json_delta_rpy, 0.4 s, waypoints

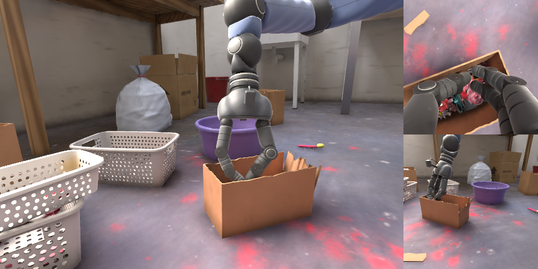R 951 -160 107, 14 35 -92, 94 -35 0, 0, tips 0 -11 176, 15 11 179, -15 10 178. Camera 1135 235 309, -23 -94 -26, -97 25 -3

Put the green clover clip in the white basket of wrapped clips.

{"arm": {"position": {"x": 6.4, "y": -21.8, "z": 112.7}, "rotation": {"roll": -4.2, "pitch": -2.7, "yaw": 1.5}, "thumb": {"thumb_x": 0.0, "thumb_y": 1.4, "thumb_z": -0.4}, "index": {"index_x": 0.0, "index_y": -2.9, "index_z": -1.1}, "middle": {"middle_x": 0.0, "middle_y": -0.5, "middle_z": 0.7}}}
